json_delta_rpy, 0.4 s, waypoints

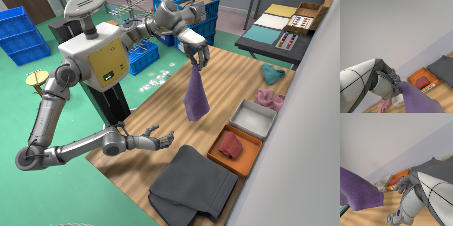R 597 -139 932, 0 94 -34, 100 0 0, 65, tips 12 10 134, 25 91 135, 6 92 135, -11 92 132. L 631 88 1158, 26 0 -96, -96 0 -26, 0, tips 18 -46 133, 26 -62 136, 6 -59 135, -11 -55 132. Base. Camera 917 -448 1601, -41 47 -78, 80 59 -7

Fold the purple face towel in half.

{"right": {"position": {"x": 0.1, "y": -0.9, "z": -0.7}, "thumb": {"thumb_x": -0.2, "thumb_y": -0.5, "thumb_z": 0.0}, "index": {"index_x": 0.0, "index_y": 0.3, "index_z": 0.0}, "middle": {"middle_x": 0.0, "middle_y": 0.8, "middle_z": -0.1}, "ring": {"ring_x": 0.0, "ring_y": 0.7, "ring_z": 0.0}}, "left": {"position": {"x": 0.0, "y": 0.0, "z": 0.1}, "thumb": {"thumb_x": 0.9, "thumb_y": -11.1, "thumb_z": -4.3}, "index": {"index_x": -2.5, "index_y": 11.8, "index_z": -4.3}, "middle": {"middle_x": -0.1, "middle_y": 4.3, "middle_z": -1.9}, "ring": {"ring_x": 0.0, "ring_y": -0.8, "ring_z": 0.0}}, "base": {"forward": 0.1, "left": 0.1, "turn_left": 0.0}}
